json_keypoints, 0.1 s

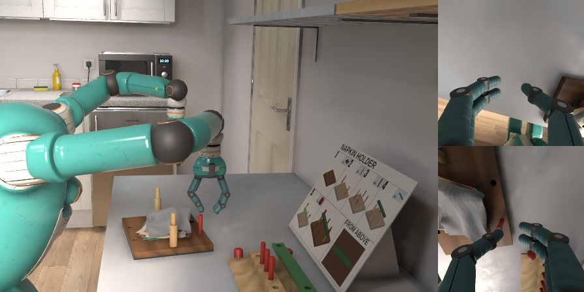R 526 -66 97, 0 0 -100, 100 -1 0, 25, tips 0 -21 145, 12 22 147, -12 20 147. L 471 290 144, -1 0 -100, 26 -97 0, 34, tips 0 26 146, 12 -25 147, -12 -25 146. Base. Camera 295 -1336 559, 19 96 -22, 98 -19 3
{"right": {"points": [525.3, -66.0, 216.7, 503.2, -65.8, 96.6, 548.4, -66.4, 96.7], "thumb": [0.0, -21.4, 145.0], "index": [11.5, 21.6, 146.8], "middle": [-11.5, 20.4, 146.8]}, "left": {"points": [472.2, 289.3, 264.3, 478.2, 263.6, 144.2, 464.1, 315.7, 144.5], "thumb": [0.0, 26.0, 145.5], "index": [11.5, -24.9, 146.7], "middle": [-11.5, -25.0, 146.3]}, "base": [0.0, 0.0, 0.000]}

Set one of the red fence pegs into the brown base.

{"right": {"points": [524.3, -66.2, 212.1, 502.0, -66.0, 92.0, 547.6, -66.6, 92.2], "thumb": [0.0, -21.7, 145.1], "index": [11.5, 22.1, 146.7], "middle": [-11.5, 20.8, 146.9]}, "left": {"points": [472.4, 289.5, 264.1, 478.3, 263.7, 144.0, 464.2, 315.9, 144.3], "thumb": [0.0, 26.3, 145.3], "index": [11.5, -24.7, 146.8], "middle": [-11.5, -25.2, 146.2]}}
